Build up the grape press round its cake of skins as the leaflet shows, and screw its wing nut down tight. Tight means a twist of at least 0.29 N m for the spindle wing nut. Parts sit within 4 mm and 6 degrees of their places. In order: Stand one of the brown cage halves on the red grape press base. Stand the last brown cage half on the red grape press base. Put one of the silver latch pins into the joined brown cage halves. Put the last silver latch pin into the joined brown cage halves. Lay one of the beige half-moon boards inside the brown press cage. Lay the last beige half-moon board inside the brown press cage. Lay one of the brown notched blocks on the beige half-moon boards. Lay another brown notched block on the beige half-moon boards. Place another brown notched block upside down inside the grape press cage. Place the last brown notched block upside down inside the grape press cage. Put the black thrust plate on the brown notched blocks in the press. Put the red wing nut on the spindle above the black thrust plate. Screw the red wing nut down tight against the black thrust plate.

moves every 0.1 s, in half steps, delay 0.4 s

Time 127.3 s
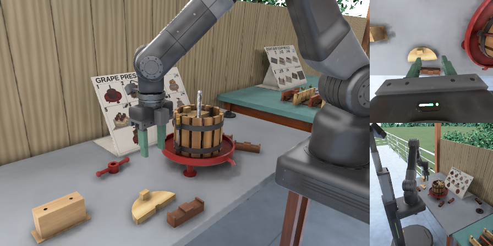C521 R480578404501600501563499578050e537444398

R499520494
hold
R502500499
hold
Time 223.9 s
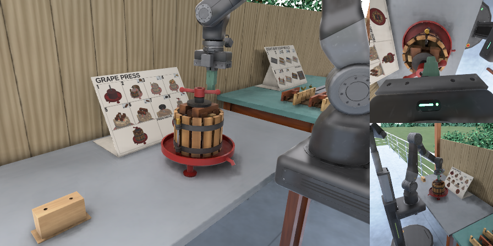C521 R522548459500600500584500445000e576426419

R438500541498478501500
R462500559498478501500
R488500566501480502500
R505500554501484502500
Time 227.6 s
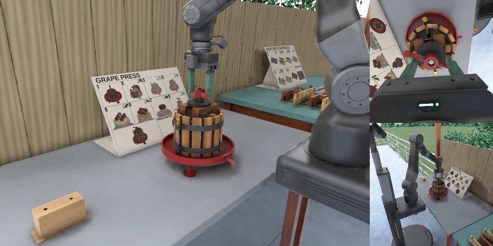C521 R513549458500600500560500420070e569428420

R502500499501500502500
hold
hold
R502498499498510501500
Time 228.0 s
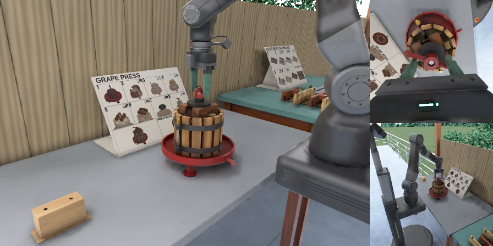C521 R513549459501600500545500411070e569428420

R502498499498520501500
R503498501500522500500
R503498501500522500500
R502498499500524500500
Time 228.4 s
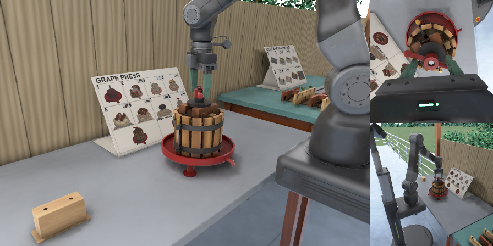C521 R513549458500600500544501410070e569428420

R502500499500524500500
R503500501500522500500
R503500501500522500500
R502498499500524500500
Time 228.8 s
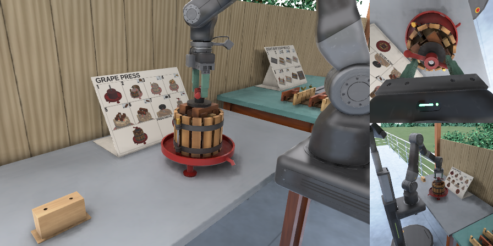C521 R513549459500600500528500404070e570428420

R502498499500524500500
R502498499500522500500
R502500499500522500500
R502500499500522500500
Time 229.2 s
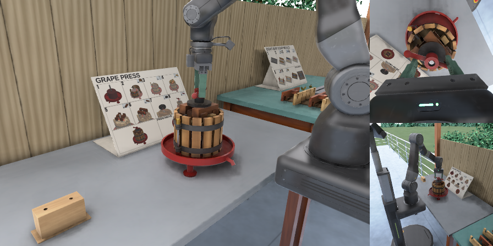C521 R513549459500600500511500401070e569428420

R502498499500522500500
R502498499500524500500
R502498499500524500500
R503500501500522500500
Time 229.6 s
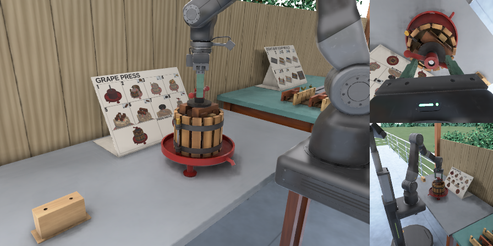C521 R513549459500600500493500400070e569428420

R503500501500522500500
R502500499500524500500
R502500499500524500500
R502500499500524500500
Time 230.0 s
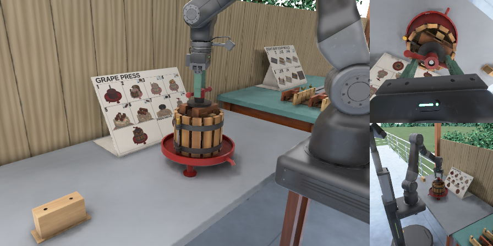C521 R513549459500600500476500403070e569428420

R502500499500524500500
R502498499500524500500
R502498499500522500500
R502498499500518500500
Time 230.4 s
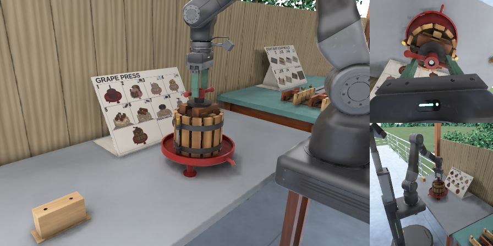C521 R513549459500600500460500408070e569428420

R502498499500494500500
hold
hold
hold
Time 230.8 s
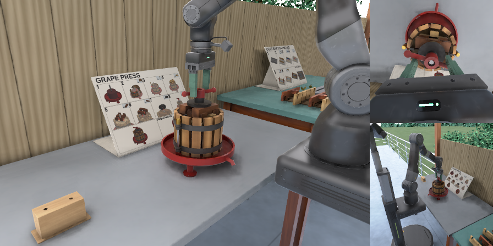C521 R513549459500600500446500416070e569428420

hold
R502480499
R502456499
R503424501
R503402501
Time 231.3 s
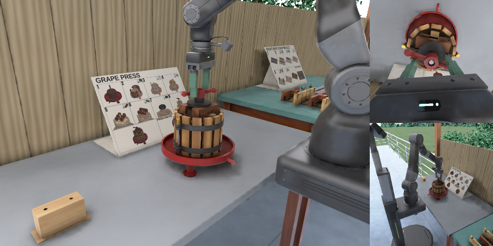C521 R513549458500600500450500413070e569428420

R502402499
R502414499
R502438499
R502460499
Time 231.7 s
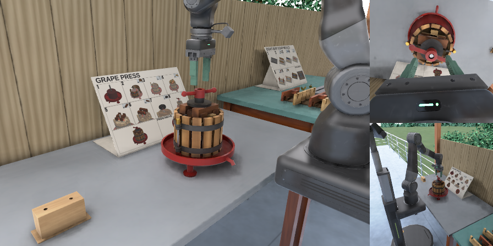C521 R513537459500600500450500413070e575426418

R500482500
hold
hold
R503498501
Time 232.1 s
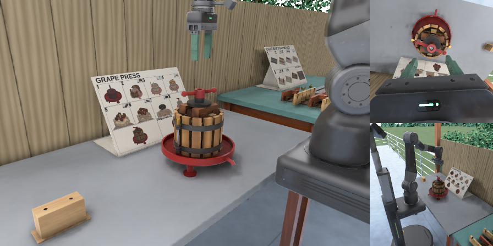C521 R513520458500600500450500413070e585424415

hold
hold
hold
hold
hold
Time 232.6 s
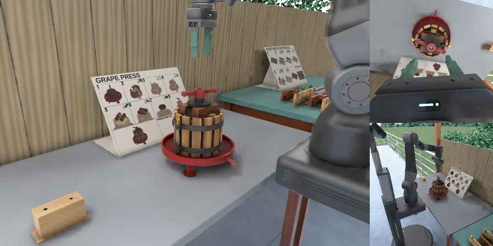C521 R513519458500600500450500413070e585423414

hold
hold
hold
hold
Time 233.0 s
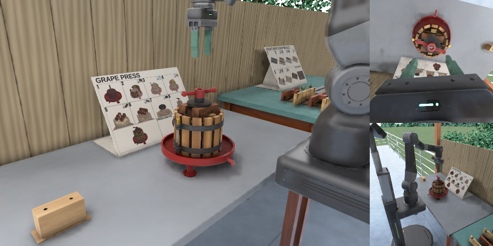C521 R513519458500600500450500413070e585423414

hold
hold
hold
hold
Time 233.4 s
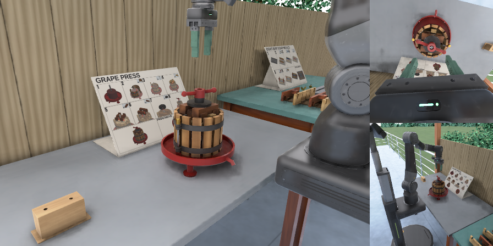C521 R513519458500600500450500413070e585423414

done
